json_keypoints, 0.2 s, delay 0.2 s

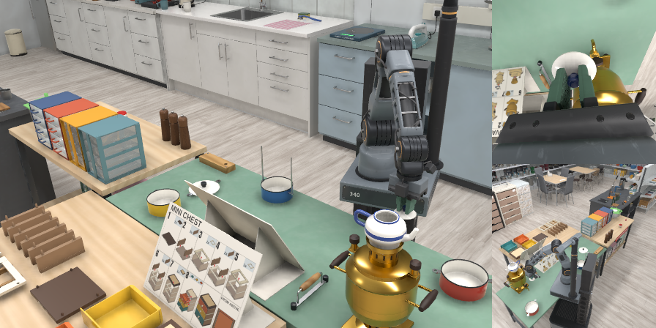R 388 155 1013, 0 -1 -100, 29 96 -1, 16. Base. Camera 1701 336 1816, -79 -42 -45, -45 89 -6
{"arm": {"points": [387.3, 156.4, 1133.3, 382.4, 138.3, 1013.5, 392.9, 172.6, 1013.2]}, "base": [0.0, 0.0, 0.000]}

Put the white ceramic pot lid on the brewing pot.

{"arm": {"points": [391.5, 155.8, 1141.2, 389.0, 145.3, 1021.3, 394.8, 164.5, 1021.1]}, "base": [-0.1, 0.0, 0.002]}
